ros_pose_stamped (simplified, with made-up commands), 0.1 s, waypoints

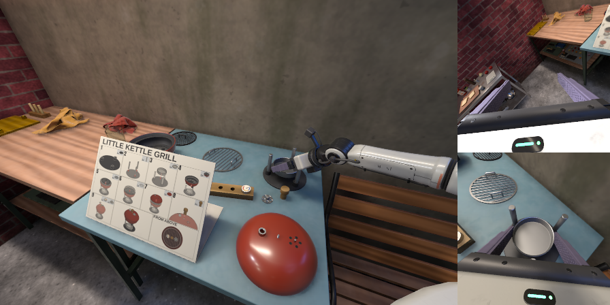R 574 -523 57, 71 -3 -71, -4 -100 0, 106. L 188 527 435, 80 33 -50, 15 -92 -37, 128. Base. Head -27 34. Camera 149 -40 525, 74 -38 -56, -45 -89 0
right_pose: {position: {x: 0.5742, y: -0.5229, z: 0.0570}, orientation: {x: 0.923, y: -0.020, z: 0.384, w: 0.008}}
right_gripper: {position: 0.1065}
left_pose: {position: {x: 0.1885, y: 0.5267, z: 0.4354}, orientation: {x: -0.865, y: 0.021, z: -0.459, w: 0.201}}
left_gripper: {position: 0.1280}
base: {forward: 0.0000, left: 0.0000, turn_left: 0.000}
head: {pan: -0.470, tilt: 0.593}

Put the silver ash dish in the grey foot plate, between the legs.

right_pose: {position: {x: 0.5744, y: -0.5232, z: 0.0461}, orientation: {x: 0.923, y: -0.020, z: 0.384, w: 0.009}}
right_gripper: {position: 0.0966}
left_pose: {position: {x: 0.1882, y: 0.5269, z: 0.4352}, orientation: {x: -0.865, y: 0.021, z: -0.459, w: 0.201}}
base: {forward: -0.0003, left: -0.0002, turn_left: 0.000}
